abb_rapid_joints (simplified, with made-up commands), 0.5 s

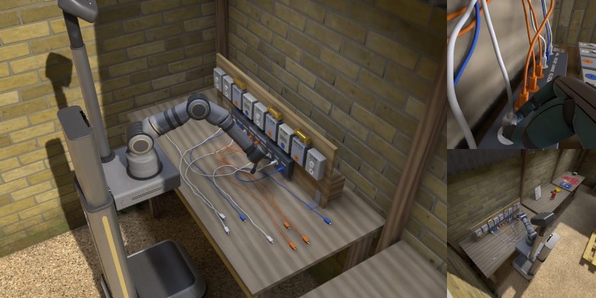R joints 15 58 -17 84 -90 -64 -14, 594 -103 67, 73 1 -68, -2 100 0, 2, tips 15 28 104, 13 48 105, 6 38 53. Torso joints 585. Base. Camera -299 -1315 1318, 38 68 -63, 87 -49 -1
MoveAbsJ [14.9,58.4,-16.9,83.7,-89.6,-64.4,-13.9], v10, fine, tool0;
g_MoveTo 2.4;
Set_thumb [15.0,28.0,103.9];
Set_index [13.5,48.0,105.3];
Set_middle [5.7,37.8,52.6];
Set_torso [585.2];
Set_base [0.0,0.0,0.0];

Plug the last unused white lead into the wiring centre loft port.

MoveAbsJ [15.0,59.8,-16.7,81.3,-89.5,-64.1,-13.0], v20, fine, tool0;
g_MoveTo 0.2;
Set_thumb [16.3,42.4,98.9];
Set_index [16.4,33.1,99.3];
Set_middle [5.7,37.3,53.3];
